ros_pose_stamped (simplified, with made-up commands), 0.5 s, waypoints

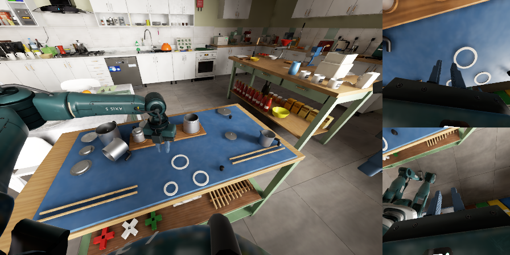R 331 -317 1093, -1 1 -100, 44 -90 -1, 25. L 445 196 912, 0 1 -100, 5 -100 -1, 23. Base. Head 11 39. Camera 114 16 1313, 77 15 -62, 19 -98 0
right_pose: {position: {x: 0.3305, y: -0.3173, z: 1.0930}, orientation: {x: -0.975, y: -0.223, z: 0.003, w: 0.007}}
right_gripper: {position: 0.0247}
left_pose: {position: {x: 0.4454, y: 0.1960, z: 0.9125}, orientation: {x: -1.000, y: -0.027, z: -0.002, w: 0.004}}
left_gripper: {position: 0.0231}
base: {forward: 0.0000, left: 0.0000, turn_left: 0.000}
head: {pan: 0.188, tilt: 0.672}

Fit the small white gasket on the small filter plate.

right_pose: {position: {x: 0.3308, y: -0.3172, z: 1.0934}, orientation: {x: -0.975, y: -0.223, z: 0.002, w: 0.006}}
left_pose: {position: {x: 0.3279, y: 0.1541, z: 0.8695}, orientation: {x: -0.999, y: -0.035, z: 0.003, w: 0.004}}
